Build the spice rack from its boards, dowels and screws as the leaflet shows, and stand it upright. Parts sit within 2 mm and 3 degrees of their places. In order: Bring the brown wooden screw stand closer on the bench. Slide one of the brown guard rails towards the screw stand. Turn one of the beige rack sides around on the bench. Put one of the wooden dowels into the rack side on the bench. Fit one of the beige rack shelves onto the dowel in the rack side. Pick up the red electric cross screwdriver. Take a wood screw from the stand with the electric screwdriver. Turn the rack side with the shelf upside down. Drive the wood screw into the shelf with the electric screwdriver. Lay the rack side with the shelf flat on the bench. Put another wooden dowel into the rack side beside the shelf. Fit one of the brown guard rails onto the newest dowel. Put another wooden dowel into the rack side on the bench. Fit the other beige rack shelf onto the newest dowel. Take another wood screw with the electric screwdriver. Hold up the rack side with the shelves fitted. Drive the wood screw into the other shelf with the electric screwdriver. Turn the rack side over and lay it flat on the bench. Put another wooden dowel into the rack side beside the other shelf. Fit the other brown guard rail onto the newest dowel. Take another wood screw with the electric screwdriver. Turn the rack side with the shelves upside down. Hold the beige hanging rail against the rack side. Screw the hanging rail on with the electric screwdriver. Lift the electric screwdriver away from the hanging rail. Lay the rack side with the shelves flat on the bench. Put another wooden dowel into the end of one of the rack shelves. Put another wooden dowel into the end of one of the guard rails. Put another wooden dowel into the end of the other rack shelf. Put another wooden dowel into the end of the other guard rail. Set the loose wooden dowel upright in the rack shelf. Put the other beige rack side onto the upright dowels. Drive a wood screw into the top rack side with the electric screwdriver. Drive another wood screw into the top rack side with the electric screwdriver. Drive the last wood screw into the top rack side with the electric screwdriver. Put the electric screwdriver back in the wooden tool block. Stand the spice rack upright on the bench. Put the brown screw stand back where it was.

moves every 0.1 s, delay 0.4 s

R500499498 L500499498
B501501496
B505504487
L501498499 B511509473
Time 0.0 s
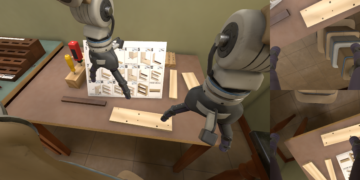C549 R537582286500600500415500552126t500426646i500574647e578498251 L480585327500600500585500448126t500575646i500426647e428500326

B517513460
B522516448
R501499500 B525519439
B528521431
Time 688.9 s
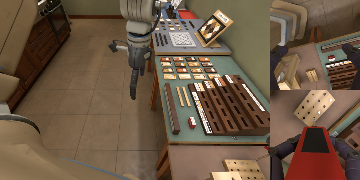C549 R636631290499600501437499578035t500473645i500524646e619538240 L505584330500600499527501596100t500559646i500442646e451508332

R474441489e488454491
R473440489e485455490
R472441489e481457490
R469444488e477458489
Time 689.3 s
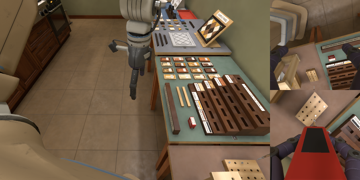C549 R627609286500600502437499578035t500473645i500524646e620521233 L505584330500600499527501596100t500559646i500442646e451507332

R459455485e479464488
R450468481e485475488
R444482479e488481490
R441493478e489486494
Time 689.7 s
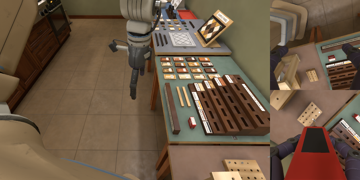C549 R616585282500600502437499578035t500473645i500524646e614502226 L505584330500600499527501596100t500559646i500442646e452508332

R441497478e490490499
R446498480e491494503
R456498483e492496505
R470498488e494498505
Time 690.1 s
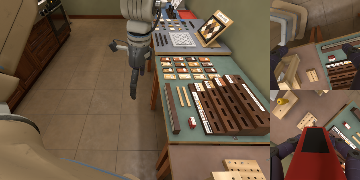C549 R595574275500600502437499578035t500473645i500524646e609493221 L505584330500600499527501596100t500559646i500442646e452508332

R484498493e497499504
R494499497e499500502
hold
R499498499
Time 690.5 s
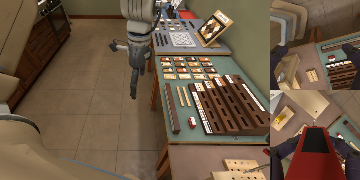C549 R575574268501600501437499578035t500473645i500524646e605490222 L505584330500600499527501596100t500559646i500442646e452508332

hold
hold
R499498499
hold
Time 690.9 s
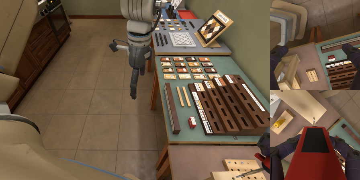C549 R573574267500600501437499578035t500473645i500524646e605490222 L505584330500600499527501596100t500559646i500442646e452508332

hold
R501503499
R502506498
R501504498
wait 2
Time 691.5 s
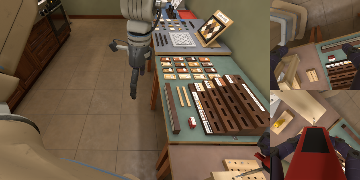C549 R573574267499600501437499578035t500473645i500524646e605491222 L505584330500600499527501596100t500559646i500442646e452507332

hold
R499499499
R499501499
R499502498500499501500
R499501498
R500501498500500500500
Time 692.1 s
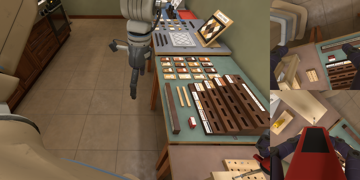C549 R573576267499600501437499578035t500473645i500524646e606491223 L505584330500600499527501596100t500559646i500442646e452507332

R499502498
R499504499
R499506499
R499506499
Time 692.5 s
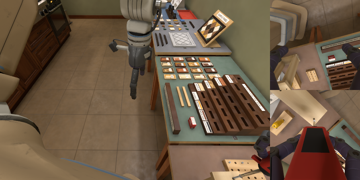C549 R573578267498600501437498577035t500473645i500524646e607492223 L505584330500600499527501596100t500559646i500442646e452507332

R499504499
R499501499
hold
hold
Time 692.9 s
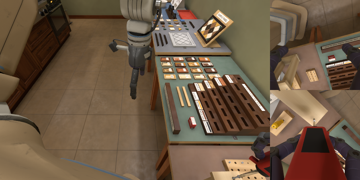C549 R573581267499600501437499577035t500473645i500524646e607494225 L505584330500600499527501596100t500559646i500442646e452508332

R499502498
R499506499
R500507499
R500509499
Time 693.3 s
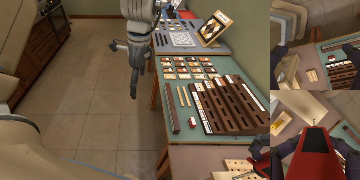C549 R573582267499600501437499578035t500473645i500524646e608494225 L505584330500600499527501596100t500559646i500442646e452507332

R500509498i500448466
hold
hold
hold
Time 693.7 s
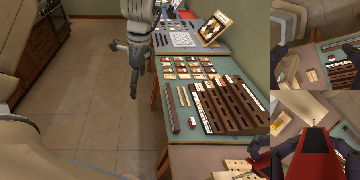C549 R573583267499600501437498577035t500473645i500524645e608495226 L505584330500600499527501596100t500559646i500442646e452508332

hold
hold
hold
hold
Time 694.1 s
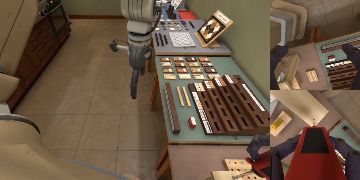C549 R573583267499600501437499577035t500473645i500524645e608495226 L505584331500600499527501596100t500559646i500442646e453508333

hold
hold
hold
hold
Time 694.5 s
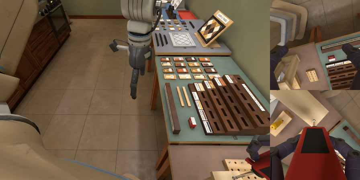C549 R573583267499600501437499577035t500473645i500524645e608495227 L505584331500600499527501596100t500559646i500442646e453508332

hold
hold
hold
hold
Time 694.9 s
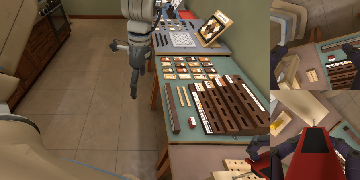C549 R573584267499600501436499577035t500473645i500524645e608495227 L505584331500600499527501596100t500559646i500442646e452508332

hold
hold
hold
hold
